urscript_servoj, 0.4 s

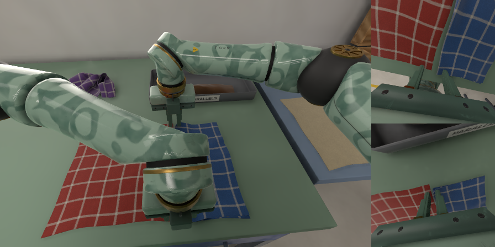R joints 101 9 -94 77 -123 104 36, 541 -6 892, 1 0 -100, 1 -100 1, 13. L joints 103 8 -97 128 -124 101 90, 288 -5 891, 0 1 -100, 2 -100 -1, 44. Torso joints 249. Base. Head -5 48. Camera 184 -7 1281, 67 -6 -74, -9 -100 0
servoj([1.7622, 0.1544, -1.6390, 1.3480, -2.1494, 1.8123, 0.6216]) # right
rq_move(224) # right
servoj([1.8032, 0.1372, -1.6910, 2.2347, -2.1695, 1.7706, 1.5664]) # left
rq_move(152) # left
set_torso([0.249])
set_base([0.000, 0.000, 0.0000])
set_head([-0.0884, 0.8376])

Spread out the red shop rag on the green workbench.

servoj([1.8129, 0.2136, -1.6243, 1.4584, -2.1299, 1.8568, 0.6413]) # right
rq_move(152) # right
servoj([1.8677, 0.3352, -1.6445, 2.3521, -2.0976, 1.7928, 1.4788]) # left
set_base([0.000, 0.000, -0.0003])
